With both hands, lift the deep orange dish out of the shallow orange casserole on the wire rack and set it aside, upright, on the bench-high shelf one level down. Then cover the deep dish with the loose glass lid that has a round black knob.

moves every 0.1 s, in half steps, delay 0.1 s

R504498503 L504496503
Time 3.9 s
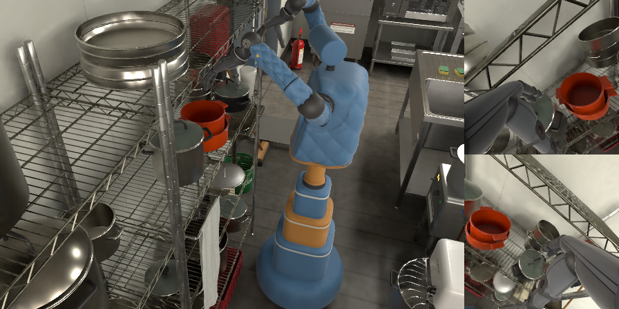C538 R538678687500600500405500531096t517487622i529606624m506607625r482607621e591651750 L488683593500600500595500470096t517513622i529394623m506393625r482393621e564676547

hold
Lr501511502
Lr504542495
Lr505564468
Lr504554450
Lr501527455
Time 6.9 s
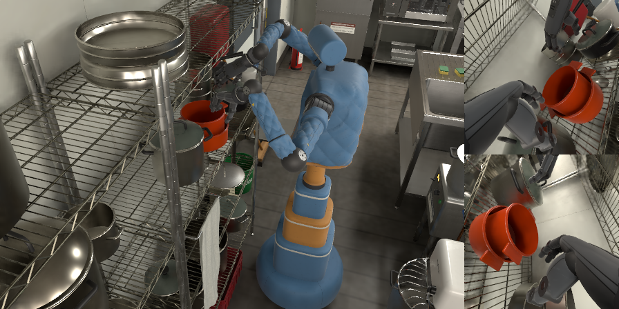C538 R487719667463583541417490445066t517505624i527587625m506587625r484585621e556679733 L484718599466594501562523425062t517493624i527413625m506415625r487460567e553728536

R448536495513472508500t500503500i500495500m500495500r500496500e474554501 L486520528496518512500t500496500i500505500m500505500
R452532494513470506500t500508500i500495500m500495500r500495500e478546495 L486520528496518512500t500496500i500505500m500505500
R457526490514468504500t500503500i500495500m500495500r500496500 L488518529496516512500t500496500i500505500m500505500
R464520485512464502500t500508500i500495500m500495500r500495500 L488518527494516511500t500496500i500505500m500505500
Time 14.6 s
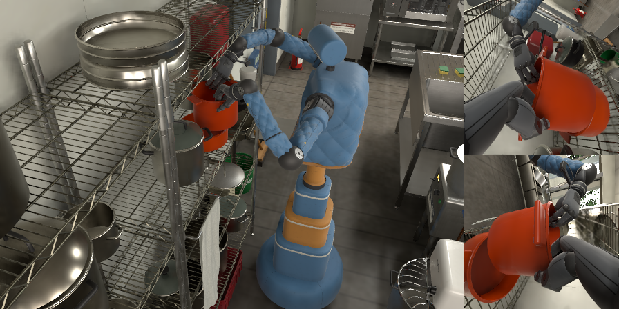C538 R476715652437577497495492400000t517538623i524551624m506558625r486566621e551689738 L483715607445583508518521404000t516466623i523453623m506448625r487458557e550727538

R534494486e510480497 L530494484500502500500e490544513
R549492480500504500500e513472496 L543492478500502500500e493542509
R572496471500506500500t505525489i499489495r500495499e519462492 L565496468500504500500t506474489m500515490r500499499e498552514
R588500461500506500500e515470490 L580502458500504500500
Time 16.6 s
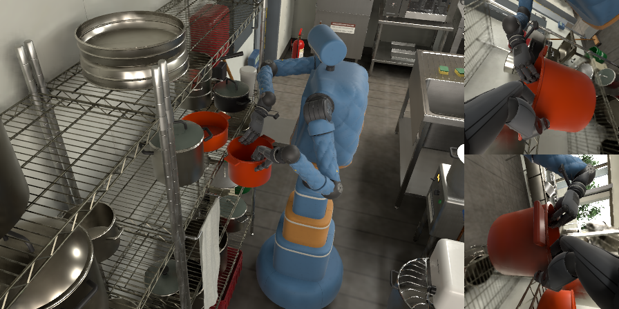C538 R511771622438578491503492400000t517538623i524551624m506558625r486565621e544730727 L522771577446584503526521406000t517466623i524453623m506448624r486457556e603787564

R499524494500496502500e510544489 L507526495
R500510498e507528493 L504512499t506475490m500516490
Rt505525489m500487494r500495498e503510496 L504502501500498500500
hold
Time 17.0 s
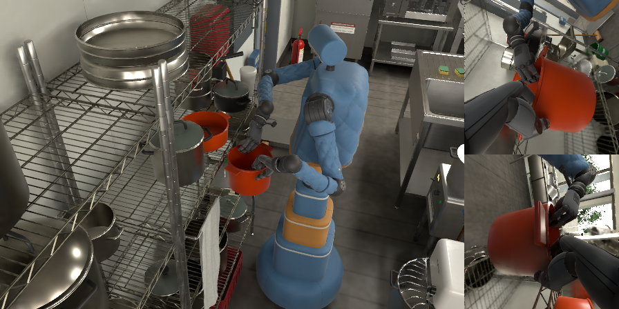C538 R510779619438577490507492401000t517538623i524551624m506558625r486565621e546741725 L523779575445583502529521407000t517466623i524452623m506448624r486457556e607790571

hold
hold
R504494503 L504494503
R503500504e500512498 L502500502e501502490
R503508504e502526498 L502508502e506508487
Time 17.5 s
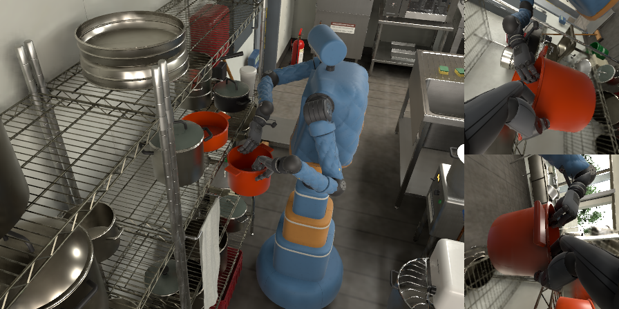C538 R510780619438577489507492401000t517538623i524551624m506558625r486565621e546741725 L523780575445584501530521407000t517466623i524453623m506448624r486457556e608790572

R503516504e500534498 L504514503e506516487
R502522502e500538498 L504520503e504524488
R501528504e500546498 L502528502e503530490
R501534504e500552498 L502534502e503534494
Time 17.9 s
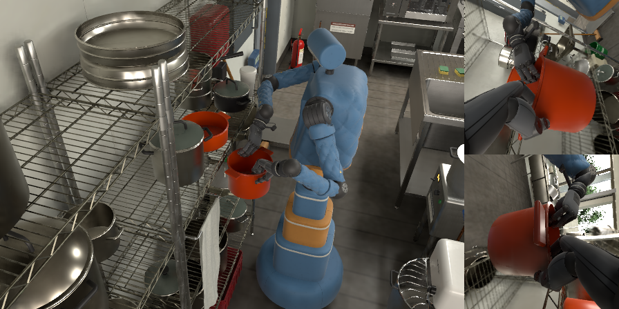C538 R510785619438577489507492401000t517538623i524551624m506558625r486565621e547749725 L523785575445584501530521407000t517466623i524453623m506448624r486457556e610793570

R503540504e502554498 L504542503e506536499
R503540504i499490496m500487493e500552498 L504542503e506536499
R503536504e500550498 L504536503e503536496
R502532502e498548498 L504532503e499536494
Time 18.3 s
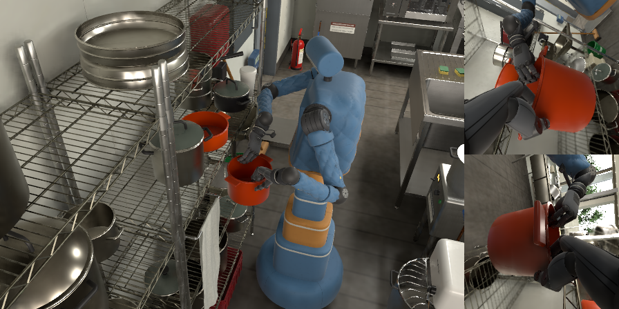C538 R510795619438578489507492401000t517538623i524552624m506558625r486565621e547760725 L523796575445584502530521407000t517466623i524453623m506448624r486457556e612801570

R502534502e498548498 L502534502e499538496
R501534504e498548498 L502534502e499538496
R503534504e498548500 L504534503e501536496
R503530504e496544497 L504530503e499536496
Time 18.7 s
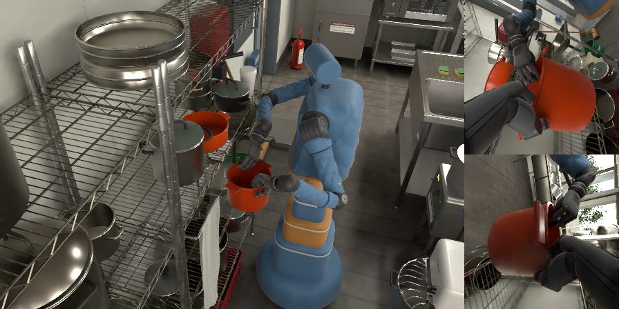C538 R510805619438578489507492401000t517538623i524551624m506558625r486565621e547772725 L522805575445584501530521407000t517466623i524453623m506448624r486457556e613810569

R502532502e496544497 L502532502e499536496
R502530502e496544497 L502532502e497536496
R501532504e496548497 L504534503e498538498
R501530504e496548499 L504532503e496538497
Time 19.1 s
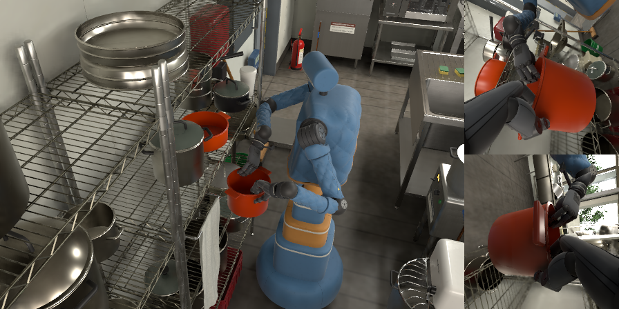C538 R510814619438578490507492401000t517538623i524552624m506558625r486565621e546782724 L522814575445584501530521407000t517466623i524453623m506448624r486457556e613818569

R503534504e496548497 L502534502e498538498
R504534503e496546497 L502532502e498536498
R504532503e496546497 L504530503e498536498
R502532502498502500500e496546499 L504532503e498536500
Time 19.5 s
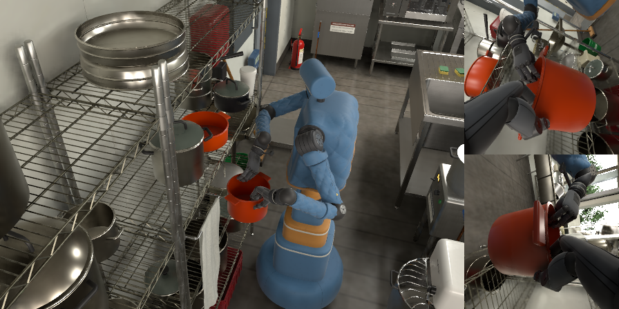C538 R510824619438578490507492401000t517538623i524552624m506558625r486565621e545793724 L522824575445584501530521407000t517466623i524453623m506448624r486457556e614826569

R502532502e496546499 L502534502e498536500
R504528503e494544497 L502532502e496536497
R504530503e494546497 L504532503e496536497
R502534502e494550497 L504534503e498538500
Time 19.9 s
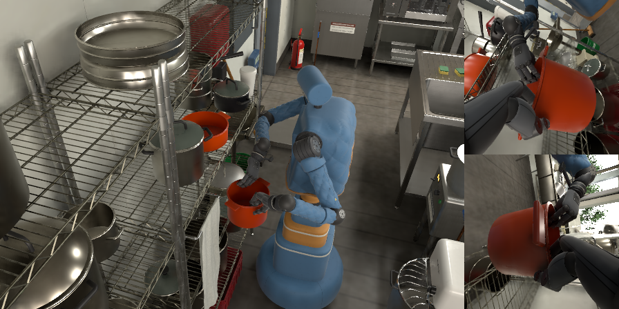C538 R510833619438578489507492401000t517538623i524551624m506558625r486565621e544803724 L522833575445584501530521407000t517466623i524453623m506448624r486457556e614834570

R502534502e494550497 L502534502e496538499
R504534503e494550497 L502536502e498538502
R504532503e494550497 L504536503t506476490m500517489e498536502
R504534503e494550497 L504536503e498538502
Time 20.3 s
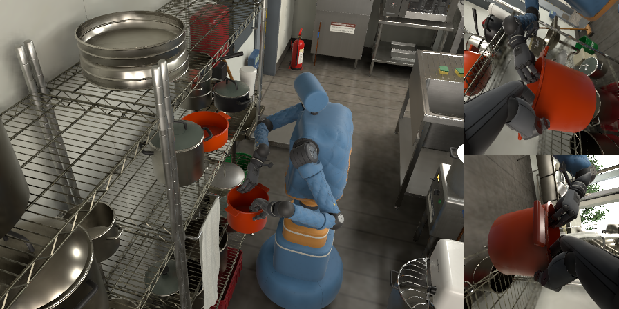C538 R510842619438578489507492401000t517538623i524551624m506558625r486565621e543815724 L522842575445584501530521407000t517466623i524453623m506448624r486457556e615842571

R504534503e492550497 L502534500e496538501
R502532502e492550497 L502532500e496538501
R502530502e492550497 L504532503e498536502
R504532503e492552497 L504534503e497536504
